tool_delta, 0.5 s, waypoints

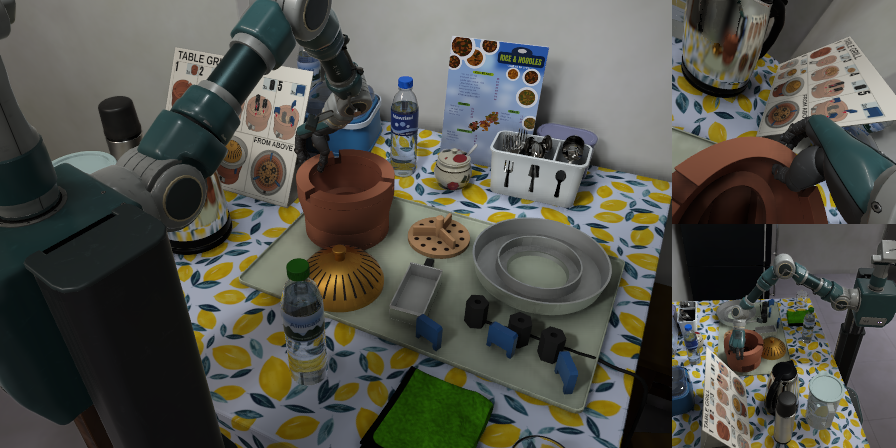R -79 705 1155, 0 100 1, -76 0 65, 22, tips 15 30 124, 24 67 125, 6 67 125, -10 43 56, -22 42 51. Base. Camera 845, -3 60 80, 100 4 0

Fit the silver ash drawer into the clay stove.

R500500501500500500509t500494500i500506500m500506500r500500500l501499500 B500500500
